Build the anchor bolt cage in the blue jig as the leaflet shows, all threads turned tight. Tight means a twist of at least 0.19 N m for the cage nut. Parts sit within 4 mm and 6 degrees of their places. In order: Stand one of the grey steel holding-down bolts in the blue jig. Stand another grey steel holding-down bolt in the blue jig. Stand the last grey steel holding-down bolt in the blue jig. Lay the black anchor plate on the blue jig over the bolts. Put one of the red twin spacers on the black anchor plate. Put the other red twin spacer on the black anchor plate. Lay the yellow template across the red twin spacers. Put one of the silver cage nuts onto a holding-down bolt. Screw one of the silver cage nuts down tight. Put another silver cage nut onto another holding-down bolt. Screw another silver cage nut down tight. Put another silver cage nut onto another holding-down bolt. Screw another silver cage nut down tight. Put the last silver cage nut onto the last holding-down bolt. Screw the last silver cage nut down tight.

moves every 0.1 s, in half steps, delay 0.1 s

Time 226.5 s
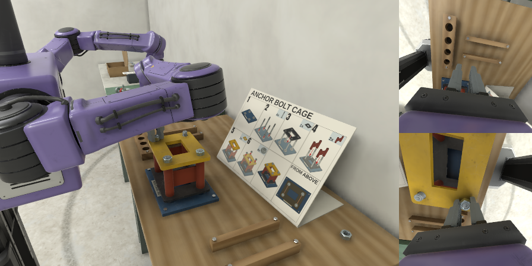C526 R462598442500600500426500432023e498535367 L455586506500600500592500538020e372529518

R498500500500450500511
R498500500500400500500
R498500500500358500500
R500500498500342500500
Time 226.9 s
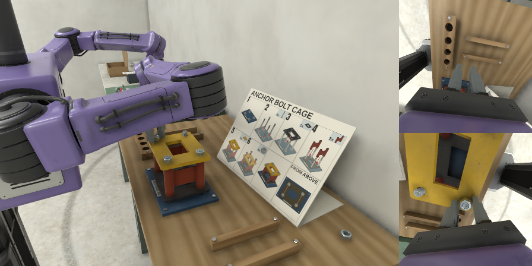C526 R462598443500600500441500420034e498534368 L455586506500600500592500538020e372529518

R500498498500338500500
R500500498500336500500
R500498500500334500500
R500500500500334500500
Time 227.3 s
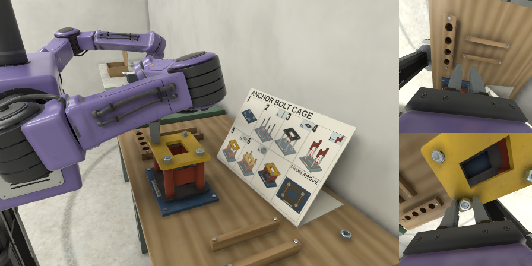C526 R462598442500600500522500402034e497530368 L455586506500600500592500538020e372529518

R500498500500334500500
R500500500500334500500
R500498500500334500500
R500500500500334500500
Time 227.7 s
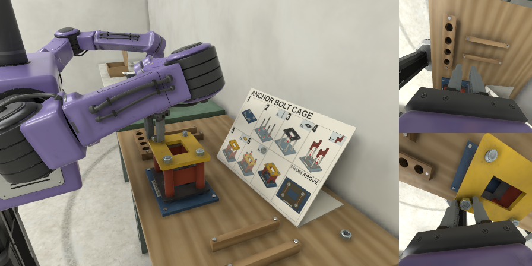C526 R462598442500600500594500467034e496526368 L455586506500600500592500538020e372529518

R500498500500334500500
R500500500500334500500
R500500500500334500500
R500500498500334500500
